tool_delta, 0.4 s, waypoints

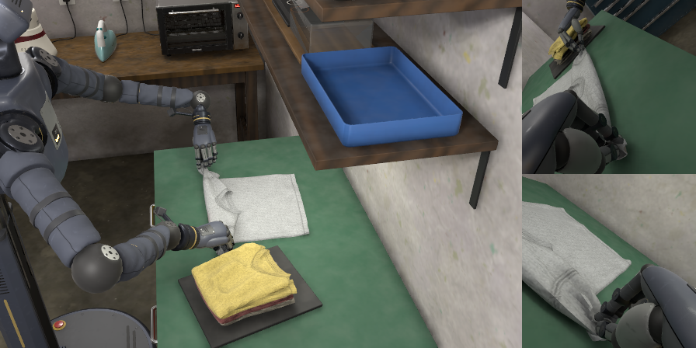R -131 1026 1155, 22 93 31, 83 -34 44, 0, tips 15 38 125, 21 49 125, 7 50 126, -13 47 122, -28 49 109. L -225 1027 1576, 2 98 -18, -13 18 98, 0, tips 14 -42 124, 23 -51 126, 2 -49 126, -13 -47 122, -28 -48 109. Base. Camera 1856, -1 56 83, 100 2 0

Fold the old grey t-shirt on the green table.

R498500498500500500523t500485500i500519501m497523501r500521501l500523501 L501506496500500500521t501519501i498482500m502480499r499477500l500476500 B500500500
